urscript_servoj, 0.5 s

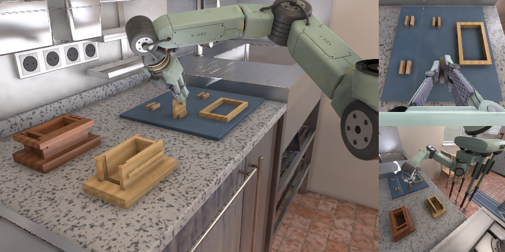R joints 48 114 -93 96 -95 112 132, 746 -142 78, 0 -64 -77, -100 0 0, 9. Torso joints 591. Base. Camera 254 624 375, 47 -79 -40, -86 -51 -1
servoj([0.8409, 1.9946, -1.6285, 1.6730, -1.6540, 1.9617, 2.2990])
rq_move(236)
set_torso([0.591])
set_base([0.000, 0.000, 0.0000])

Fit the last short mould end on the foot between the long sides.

servoj([0.8895, 2.0895, -1.5067, 1.7292, -1.6216, 1.9503, 2.1297])
rq_move(253)
set_base([0.000, 0.000, 0.0001])
